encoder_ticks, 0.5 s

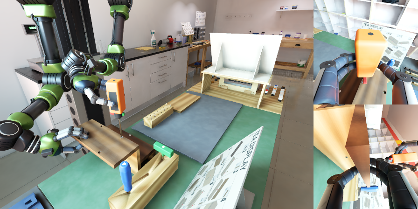R joints 53 -3 90 48 -102 -105, 420 -320 143, 56 83 1, 0 0 100, 8, tips 0 -13 144, 12 12 146, -12 12 146. L joints -63 22 87 -49 -53 155, 529 -240 303, 86 29 -41, 33 -95 1, 35, tips 0 27 145, 12 -26 145, -12 -25 145. Torso joints 727. Base. Camera 932 -538 534, -55 70 -46, 79 61 -1
2651,2009,3070,2595,888,852,8,0,-13,144,12,12,146,-12,12,146,1330,2303,3036,1493,1440,3810,35,0,27,145,12,-26,145,-12,-25,145,727,0,0,2048

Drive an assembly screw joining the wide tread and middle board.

2651,2010,3069,2594,888,852,0,0,22,121,12,-23,123,-12,-23,123,1334,2293,3048,1522,1453,3782,20,0,-16,119,12,7,133,-12,8,132,726,0,0,2048
